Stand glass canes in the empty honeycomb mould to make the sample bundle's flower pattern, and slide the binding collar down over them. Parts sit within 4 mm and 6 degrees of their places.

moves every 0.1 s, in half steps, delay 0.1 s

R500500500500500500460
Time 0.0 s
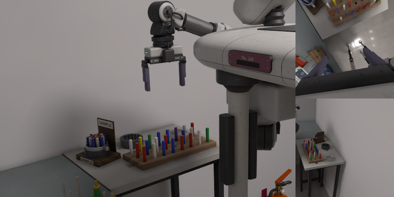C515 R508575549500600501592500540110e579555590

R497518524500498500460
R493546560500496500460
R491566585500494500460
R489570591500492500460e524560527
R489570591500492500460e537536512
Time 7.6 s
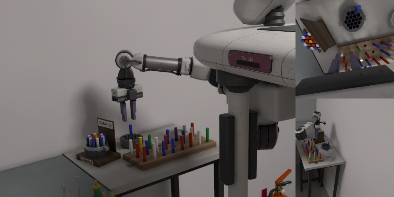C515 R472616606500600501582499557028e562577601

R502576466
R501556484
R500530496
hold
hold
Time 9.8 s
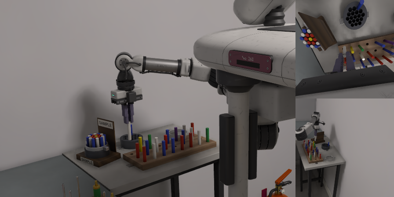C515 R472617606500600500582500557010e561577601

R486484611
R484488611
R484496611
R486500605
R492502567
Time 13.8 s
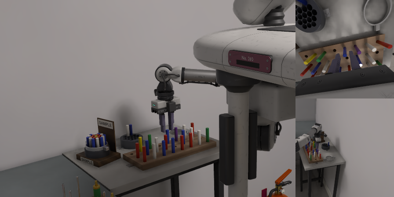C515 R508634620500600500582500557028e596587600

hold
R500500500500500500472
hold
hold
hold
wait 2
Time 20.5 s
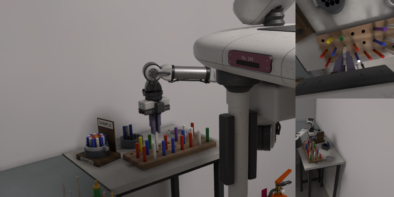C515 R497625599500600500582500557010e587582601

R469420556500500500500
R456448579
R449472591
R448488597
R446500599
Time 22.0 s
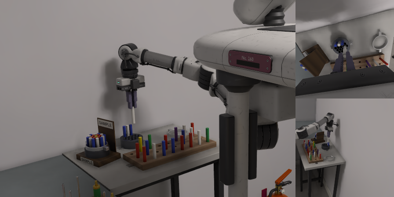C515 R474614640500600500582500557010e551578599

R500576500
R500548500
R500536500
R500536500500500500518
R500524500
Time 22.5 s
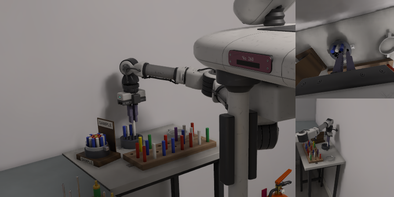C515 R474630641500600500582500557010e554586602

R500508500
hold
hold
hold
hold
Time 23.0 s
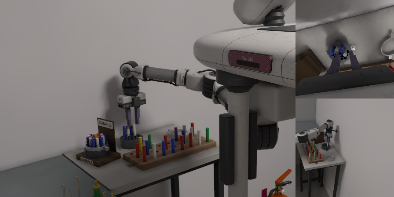C515 R474632641500600500582500557028e555587602

hold
hold
hold
hold
hold
R526494470
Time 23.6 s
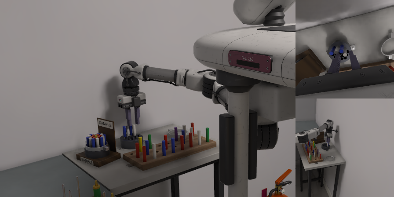C515 R474632641500600500582500557028e555587602

R553488441
R568488426
R568494422
R568500422
R570502422
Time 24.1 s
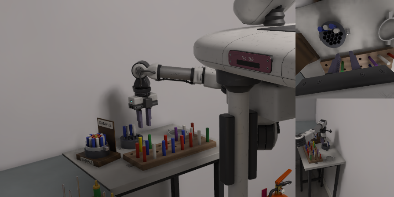C515 R487630625500600501582500557028e573585603

R570504422
R566508424
R556516435e567498484
R545520447e551502487
R526514470
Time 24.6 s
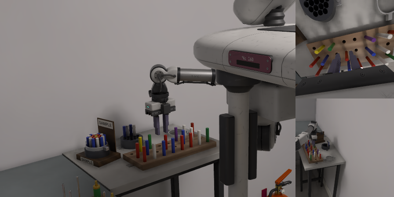C515 R504633607500600501582500557028e593585600

R509506489
hold
hold
R500500500500500500472
hold
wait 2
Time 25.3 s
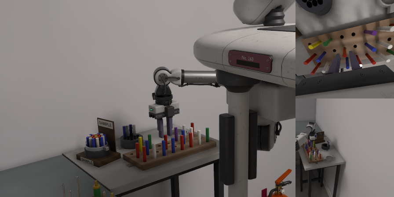C515 R506634605500600500582500557028e596585599

hold
hold
hold
hold
R500492500
R500456500
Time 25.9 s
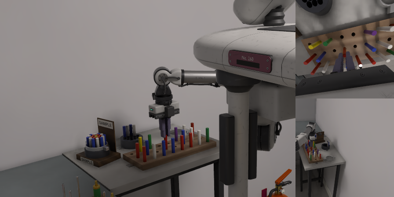C515 R506634605500600500582500557010e596585599

R496418504
R475416523
R451440547
R434464564
R428478570
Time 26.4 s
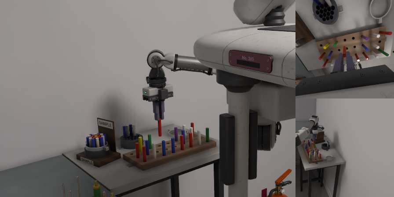C515 R499617611500600500582500557010e590578599

R426484570
R424488573
R424492575
R426494572
R434498566
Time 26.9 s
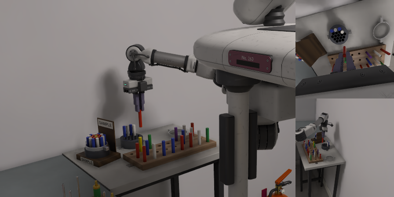C515 R482614627500600499582500557010e566577601

R445502553
R468504532
hold
hold
hold
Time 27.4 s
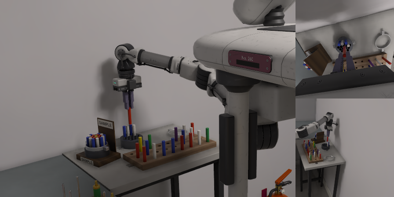C515 R470613638500600500582500557010e549578599

R500542502
R500580502
R502578502
R500548500
R500534500
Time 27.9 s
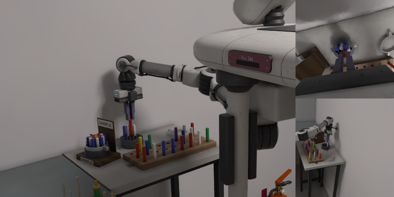C515 R471626639500600500582500557010e551583601

R500534500500500500518
R500524500
R500510500
hold
hold
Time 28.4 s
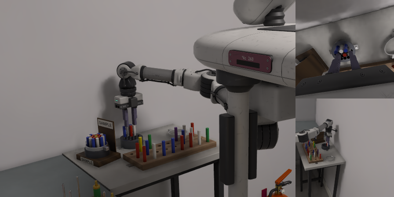C515 R471632639500600500582500557028e552586602

hold
hold
hold
hold
hold
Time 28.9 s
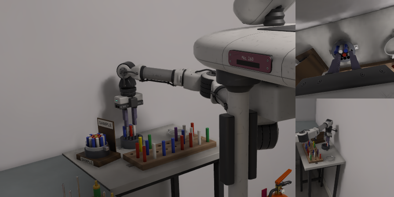C515 R471632639500600500582500557028e552586602

hold
hold
R502496494
R506474468
R510450435
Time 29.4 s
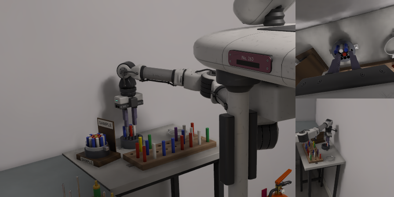C515 R471631638500600500582500557028e553586602

R515446411
R516458403
R518472397
R518478395
R518490393
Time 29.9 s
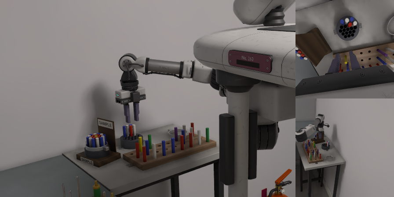C515 R475620614500600501582500557028e563580602

R516506393
R516528399
R515548411
R511564439
R504566468
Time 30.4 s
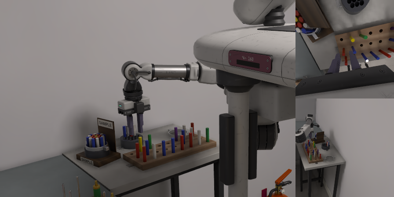C515 R479627589500600501582500557028e568579602

R501544488
hold
hold
R500500500
R500500500500500500472
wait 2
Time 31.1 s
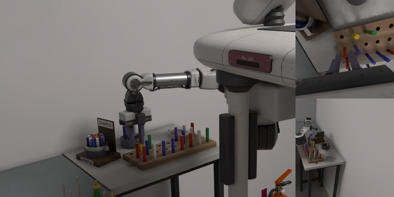C515 R480634586500600500582500557028e569583603

hold
hold
hold
R500494500
R500456500
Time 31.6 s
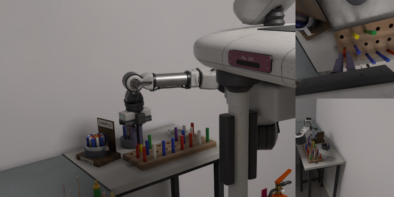C515 R480634586500600500582500557010e569583603

R498418506
R490416537
R482440571
R477464593
R476478602
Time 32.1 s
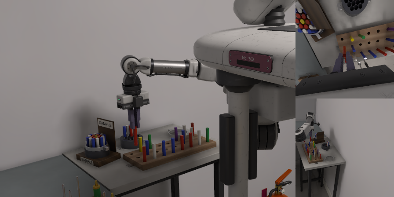C515 R478618593500600500582500557010e567577601

R476484604
R474488606
R474492608
R476496606
R479500593
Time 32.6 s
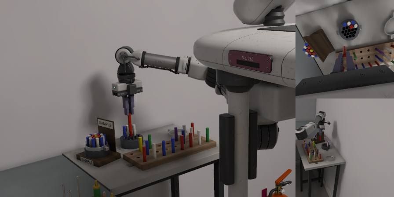C515 R471613620500600499582500557010e557577600

R482502577
R489502547
hold
hold
hold
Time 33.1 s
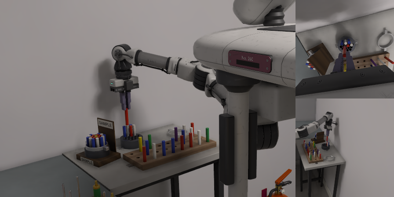C515 R467613636500600500582500557010e547578598

R498542500
R498580502
R500580502
R502550500
R500534498
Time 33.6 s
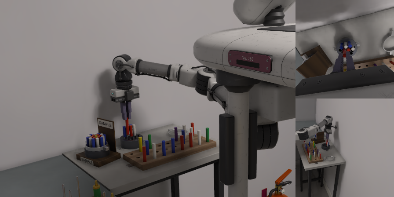C515 R467625637500600500582500557010e549584600

R500532500500500500518
R500524500
hold
R500502500
hold
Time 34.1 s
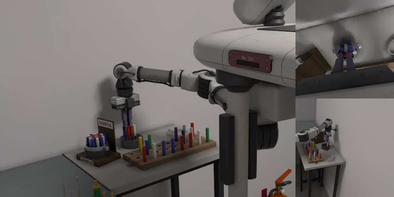C515 R467632636500600500582500557010e550587601

hold
hold
hold
hold
hold
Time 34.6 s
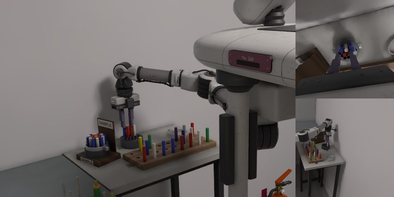C515 R467632636500600500582500557028e550587601

hold
hold
R518488467
R536476432
R547476413
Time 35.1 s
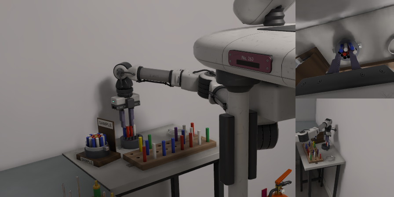C515 R467632636500600500582500557028e552586602

R547488407
R547498405
R547500405
R549504405
R548508403
